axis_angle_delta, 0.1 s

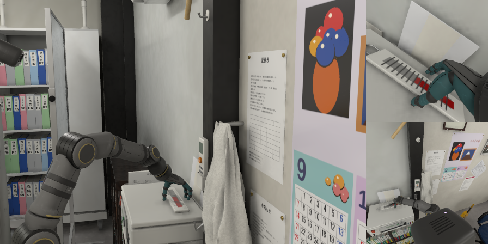R 502 326 184, 0 27 -96, 100 0 0, 72, tips 13 -2 104, 18 80 106, 4 87 105. Camera 219 -1011 662, 23 96 -14, 97 -23 -1

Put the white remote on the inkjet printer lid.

position: 0.0 -0.6 2.4; rotation: -0.66 -0.62 0.43 1.2; gripper: 6.8; thumb: 0.0 0.1 0.0; index: 0.0 0.0 0.0; middle: 0.0 -0.7 0.0
